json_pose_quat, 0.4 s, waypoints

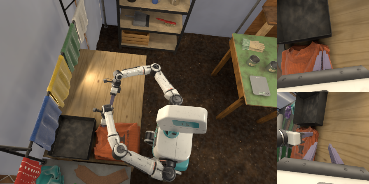R 524 -188 935, 9 59 -80, 11 -81 -58, 49. L 545 -24 869, 15 19 -97, 13 -98 -17, 4. Base. Camera 267 355 2304, 4 -45 -89, -98 -20 6
{"right": {"position": [0.524, -0.188, 0.935], "rotation": [0.306, -0.949, -0.038, -0.062], "gripper": 0.049}, "left": {"position": [0.545, -0.024, 0.869], "rotation": [0.091, -0.991, -0.059, -0.082], "gripper": 0.004}, "base": [0.000, 0.000, 0.000]}

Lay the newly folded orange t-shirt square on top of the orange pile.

{"right": {"position": [0.524, -0.187, 0.935]}, "left": {"position": [0.546, -0.023, 0.868], "rotation": [0.094, -0.991, -0.058, -0.079], "gripper": 0.020}}
